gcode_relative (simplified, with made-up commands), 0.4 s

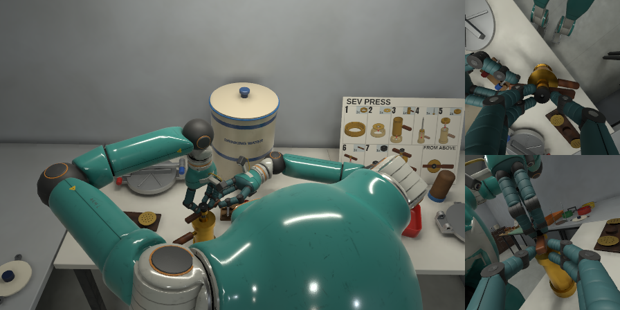R 368 -28 144, -22 97 -4, 92 19 -35, 17, tips 0 -17 145, 12 16 147, -12 17 147. L 357 28 173, 0 -1 -100, -27 96 -1, 20, tips 0 20 146, 12 -18 146, -12 -17 147. Base. Camera -262 311 906, 66 -40 -64, -51 -86 1

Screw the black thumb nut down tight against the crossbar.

T1 G91 G1 X0.0 Y0.0 Z0.0 A0.0 B0.0 C0.0 S16.0
T1 M100 (thumb) 0.0 -0.6 1.4
T2 G91 G1 X0.3 Y0.0 Z1.7 A0.0 B0.0 C28.8 S33.9
T2 M100 (thumb) 0.0 5.2 0.2
T2 M100 (index) 0.0 -4.4 0.0
T2 M100 (middle) 0.0 -6.5 0.0
